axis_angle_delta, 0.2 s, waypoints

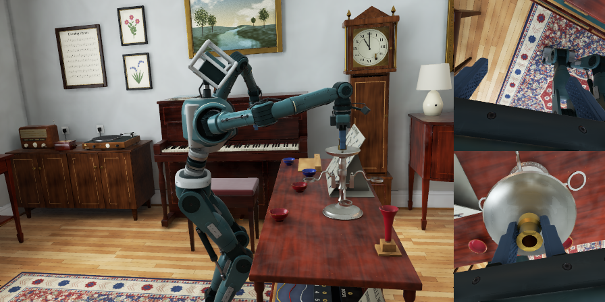R 536 -455 279, 0 0 -100, -27 -96 0, 31. L 299 379 244, 0 -1 -100, -6 -100 1, 110. Base. Camera 50 -1879 592, 3 98 -21, 100 -4 -6

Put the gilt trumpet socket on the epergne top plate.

right position: 0.0 0.0 -0.8; rotation: 0.46 0.81 -0.36 0.1; gripper: 0.1
left position: 0.0 0.0 0.0
base: 0.0 0.0 0.0
